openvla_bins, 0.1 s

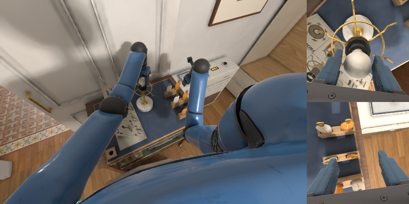R 232 -134 801, 5 13 99, 88 -48 2, 72. L -69 -126 782, 0 54 84, 92 33 -21, 55. Base. Camera 1757, 0 -54 -84

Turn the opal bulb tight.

128 128 128 128 128 128 196 128 128 128 128 128 128 135 128 128 128
